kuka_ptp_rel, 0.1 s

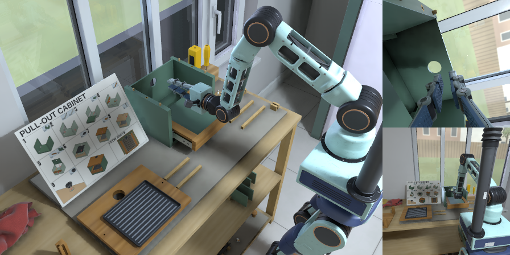R joints -12 55 1 117 18 -75 -91, 695 65 203, 99 -9 -12, 12 -5 99, 15. Torso joints 423. Base. Camera -153 956 1119, 47 -56 -68, -76 -64 0

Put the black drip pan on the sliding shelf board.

PTP_REL {A1 -0.98, A2 -2.77, A3 2.60, A4 3.26, A5 5.15, A6 0.96, A7 -0.39}
